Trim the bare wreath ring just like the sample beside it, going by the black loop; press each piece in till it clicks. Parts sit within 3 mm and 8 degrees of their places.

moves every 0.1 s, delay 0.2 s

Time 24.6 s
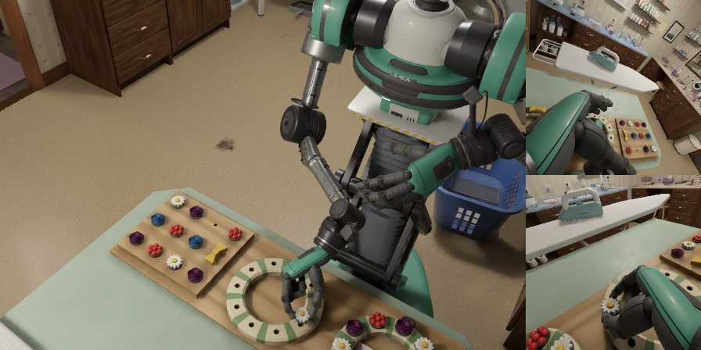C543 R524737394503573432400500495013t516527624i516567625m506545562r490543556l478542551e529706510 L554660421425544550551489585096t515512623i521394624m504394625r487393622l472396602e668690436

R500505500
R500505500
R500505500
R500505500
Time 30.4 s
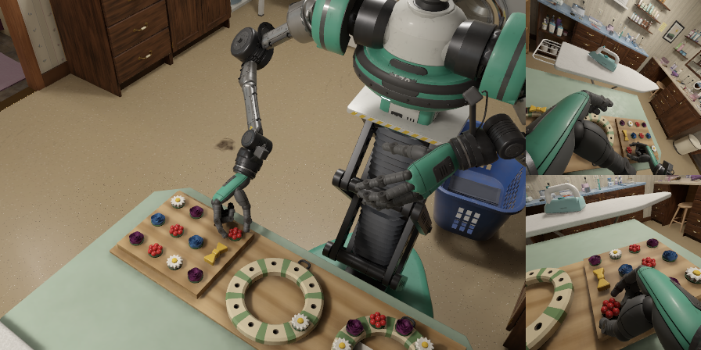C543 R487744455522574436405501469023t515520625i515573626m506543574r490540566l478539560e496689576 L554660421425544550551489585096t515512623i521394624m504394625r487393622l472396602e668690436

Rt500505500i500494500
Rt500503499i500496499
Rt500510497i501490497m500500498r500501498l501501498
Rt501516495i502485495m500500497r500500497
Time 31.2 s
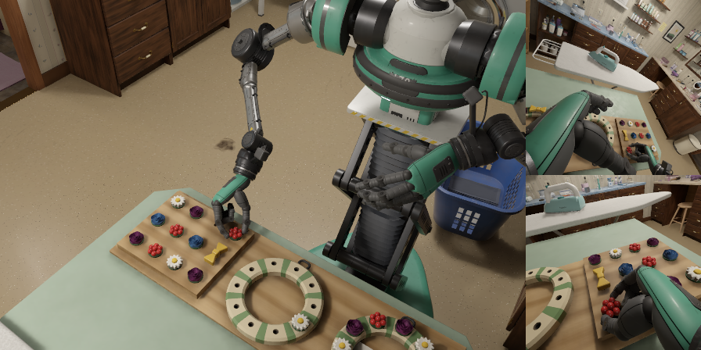C543 R487744455522574436405501469017t515524624i515568625m506543571r490540564l479540557e496690576 L554660421425544550551489585096t515512623i521394624m504394625r487393622l472396602e668690436

R504477496t502517496m500500497r500500497l500500498
R510471489
R519474479500499500500m500500497r500501497l500501498
R527484469e505521472
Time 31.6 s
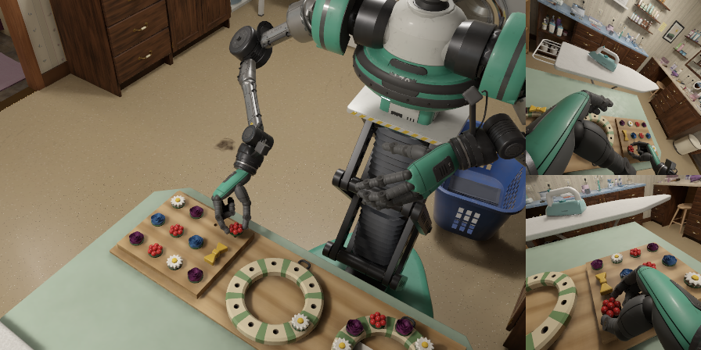C543 R488740454522574436405501469016t515524624i515568625m507543568r490540560l479540555e495688576 L554660421425544550551489585096t515512623i521394624m504394625r487393622l472396602e668690436

R533494463500499500500m500500497r500501498l500501498e512529464
R535499461e516530460
R535500461500499500500
R534500462t501517496m500501499r500501499l500501499
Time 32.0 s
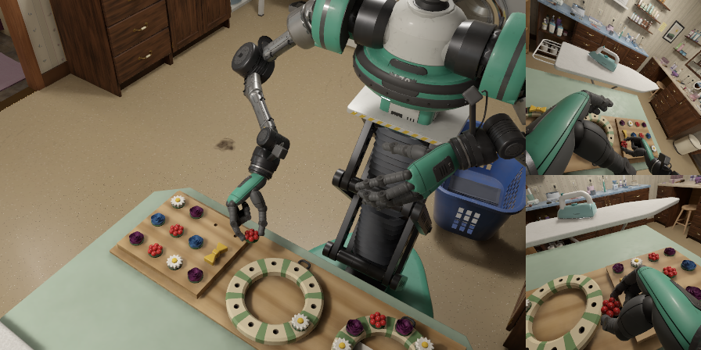C543 R497733443523574436405501468017t515524624i515568625m507543565r490541558l478541552e497695566 L554660421425544550551489585096t515512623i521394624m504394625r487393622l472396602e668690436

R534499462500499500500
R535499462500499500500e520515458
R535499462m500501500r499501499e520511458
R534500462499499500500
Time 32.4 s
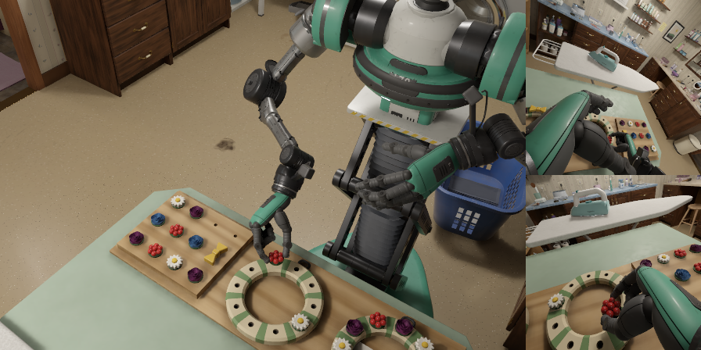C543 R513732426524574437406501467017t515524624i515568625m507544563r490542557l478542551e505705549 L554660421425544550551489585096t515512623i521394624m504394625r487393622l472396602e668690436

R532500464
R528500469500499500500
R522501476
R514503484
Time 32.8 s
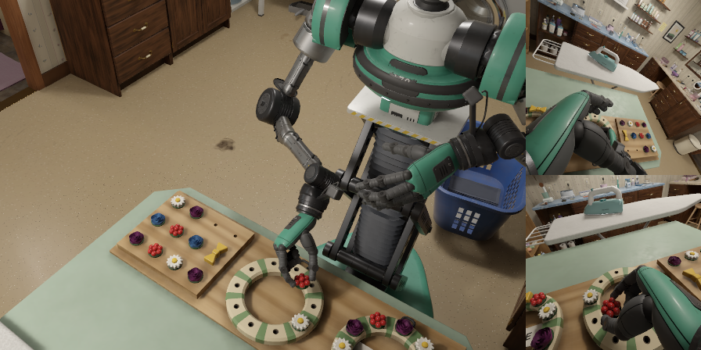C543 R526733410524573436406501466017t515524624i515568625m507545563r489542556l478542551e513709533 L554660421425544550551489585096t515512623i521394624m504394625r487393622l472396602e668690436

R508504491
R503502497
hold
hold
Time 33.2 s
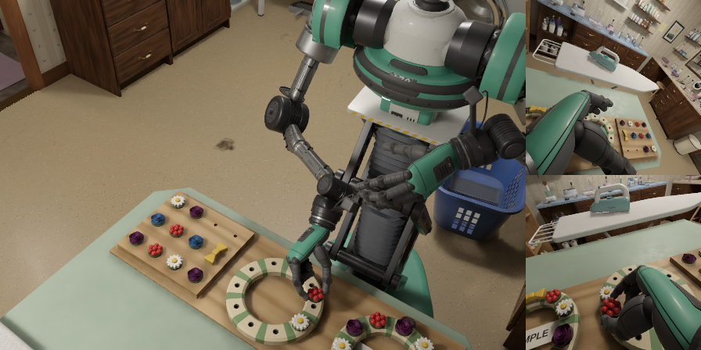C543 R531734404524573437406501465017t515524624i515568625m507545563r489542556l478542551e519710525 L555660421425544550551489585096t515512623i521394624m504394625r487393622l472396602e668690436

hold
R499504500e496499501
R499508500
R499510501
R500509500
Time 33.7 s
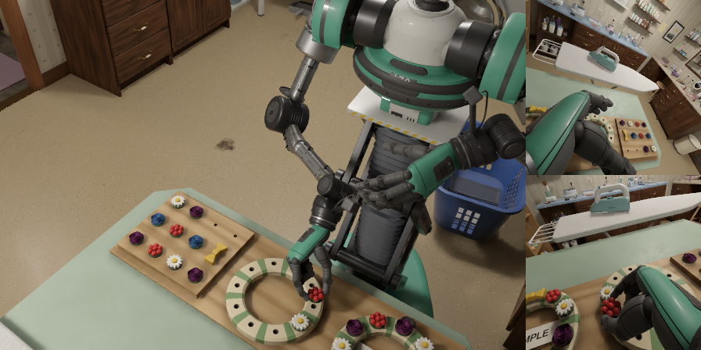C543 R532734404524573437406501465017t515524624i515568625m507545563r489542556l478542551e519709525 L555660421425544550551489585096t515512623i521394624m504394625r487393622l472396602e668690436

R500508500
R500507500
R500506500
R500506500
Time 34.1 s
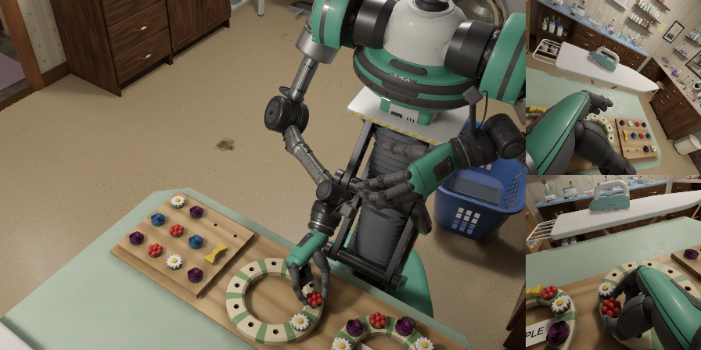C543 R531738404524573437406501465017t515524624i515568625m507545563r489542556l478542551e519710525 L554660421425544550551489585096t515512623i521394624m504394625r487393622l472396602e668690436

R500505501
R500504501
hold
hold
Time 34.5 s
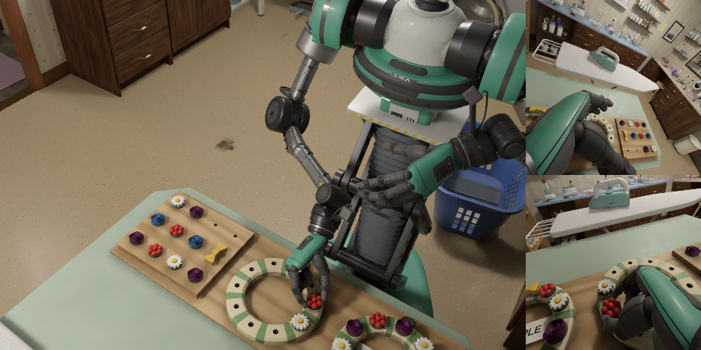C543 R531740404524573437406501465017t515524624i515568625m507545563r489542556l478542551e520710525 L554660421425544550551489585096t515512623i521394624m504394625r487393622l472396602e668690436

R500500500
hold
hold
R500500500t502525493i504475492
